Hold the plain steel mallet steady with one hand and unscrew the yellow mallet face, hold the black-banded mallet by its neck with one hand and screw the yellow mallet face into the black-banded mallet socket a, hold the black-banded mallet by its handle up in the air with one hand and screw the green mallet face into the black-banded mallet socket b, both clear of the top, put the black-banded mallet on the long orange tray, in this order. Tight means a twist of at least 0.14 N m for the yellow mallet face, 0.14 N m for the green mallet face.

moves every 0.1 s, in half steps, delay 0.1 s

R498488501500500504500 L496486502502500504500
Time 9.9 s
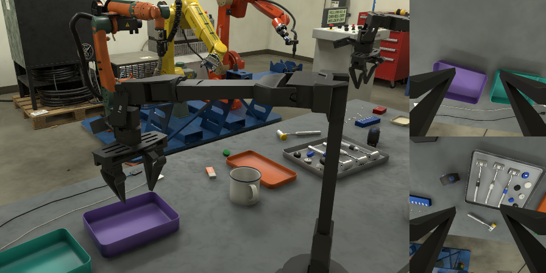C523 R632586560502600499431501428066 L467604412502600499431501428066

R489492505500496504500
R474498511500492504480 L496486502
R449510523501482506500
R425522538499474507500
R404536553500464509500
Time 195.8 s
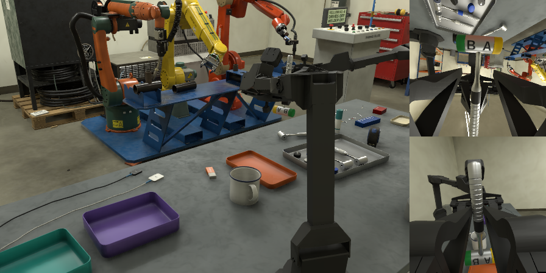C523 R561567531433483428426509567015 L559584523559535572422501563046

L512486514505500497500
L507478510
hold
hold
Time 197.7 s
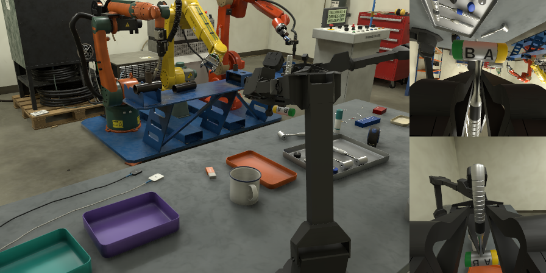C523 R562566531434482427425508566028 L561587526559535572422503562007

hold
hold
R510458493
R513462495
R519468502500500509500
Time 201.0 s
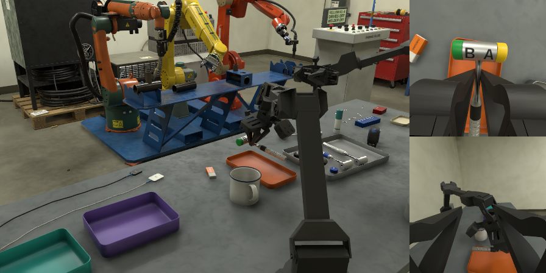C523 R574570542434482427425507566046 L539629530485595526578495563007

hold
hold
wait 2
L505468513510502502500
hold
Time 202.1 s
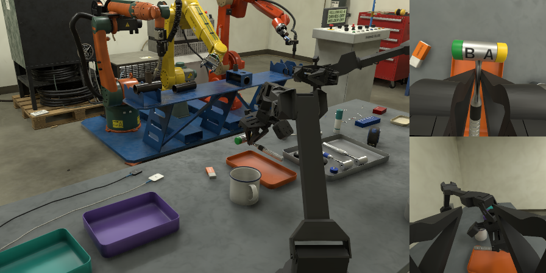C523 R574570542434482427425507566046 L538629530483595526579498561007

L505550506500506500500
L504560503
L500556504501504502500
L498540505
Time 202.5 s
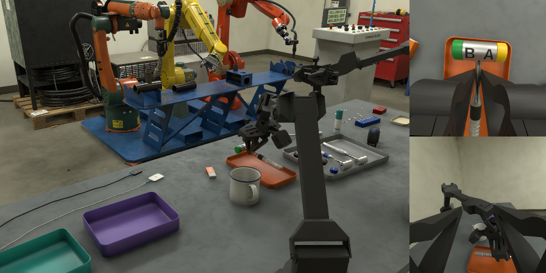C523 R574570542434482427425507566046 L538639531483595525580499559007

L496528506
L497514508
L498504510
hold
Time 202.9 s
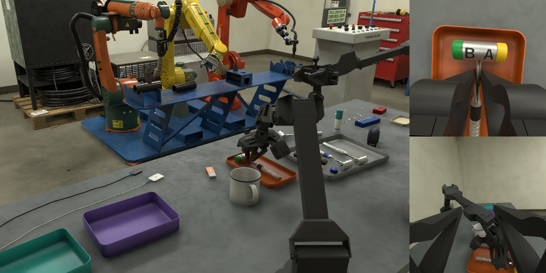C523 R574570542434482427425507566046 L538646531483596524581499558007

hold
hold
L498494501
L498496496
hold
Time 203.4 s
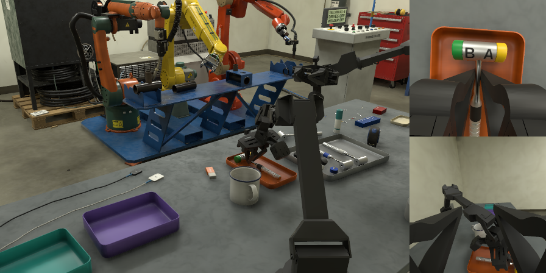C523 R574570542434482427425507566046 L538646531483595525581499558007

L500494496502498499511
L500490496
L501484497502498499500
L502468499503500501500
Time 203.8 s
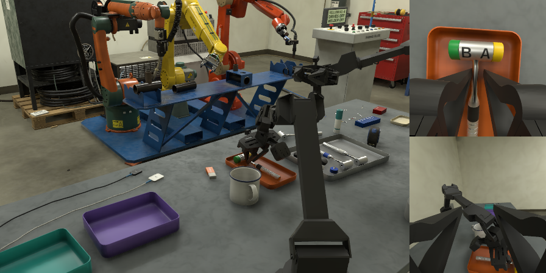C523 R574570542434482427425507566046 L538646531483595527581498558018

L506448499504500500518
L510420497504502500500
L512390496
L514360497
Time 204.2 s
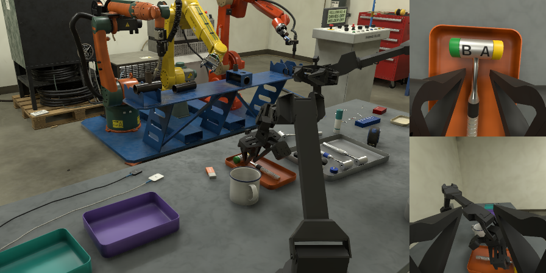C523 R574570542434482427425507566046 L538645529483596524581500558036

L515342499
L516338501
L516344501
L514366502
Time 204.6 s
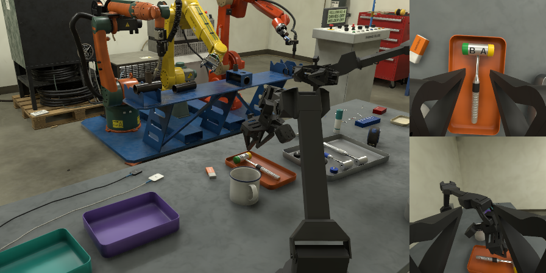C523 R574570542434482427425507566046 L540629527483596523581500558036

L513388503
L509412504
hold
L506438508
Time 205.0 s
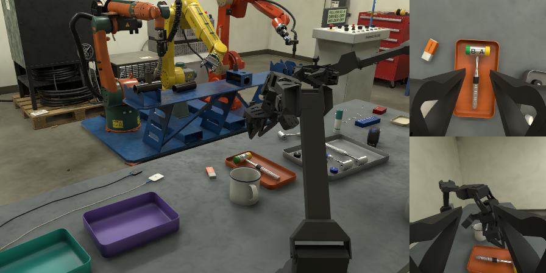C523 R574570542434482427425507566046 L541620526483596523581500558036

hold
hold
hold
R510462502
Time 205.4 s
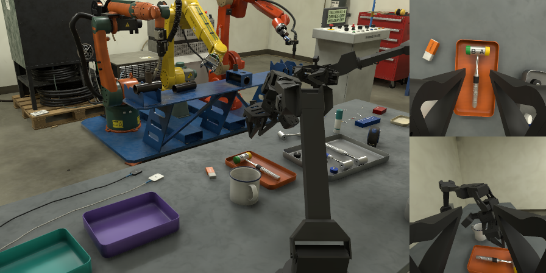C523 R574570542434482427425507566046 L541620526483596523581500558036

hold
hold
hold
hold
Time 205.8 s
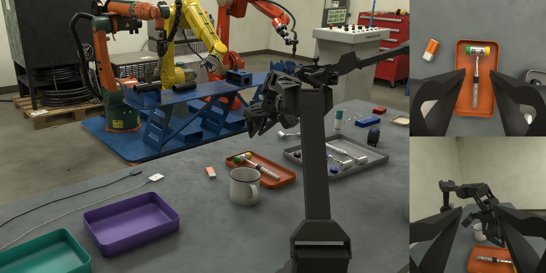C523 R574570542434482427425507566046 L541620526483596523581500558036

hold
hold
hold
hold
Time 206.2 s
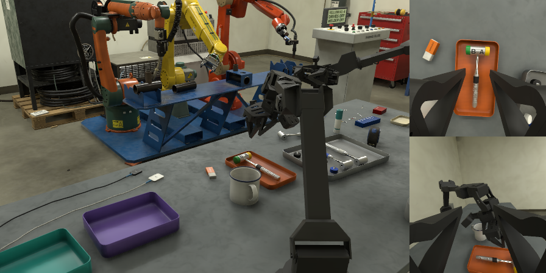C523 R574570542434482427425507566046 L541620526483596523581500558036

done
